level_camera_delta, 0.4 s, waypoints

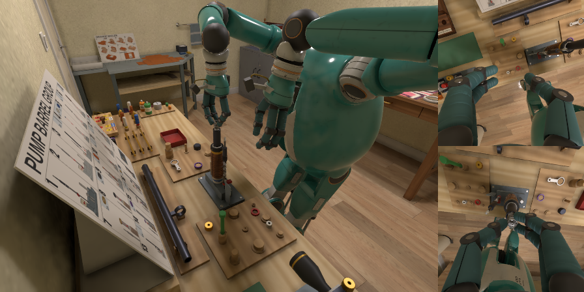R -11 326 655, 0 100 0, -62 -1 78, 9, tips 0 -14 145, 12 12 146, -12 13 146. L 96 284 482, -25 97 -4, -15 0 99, 45, tips 0 32 146, 12 -30 147, -12 -30 146. Base. Camera 617, -1 54 84, 100 1 0

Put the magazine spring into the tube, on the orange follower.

R501516500500500500498t500500500 L500500500500500500501t500500500i500500500m500500500 B500500500
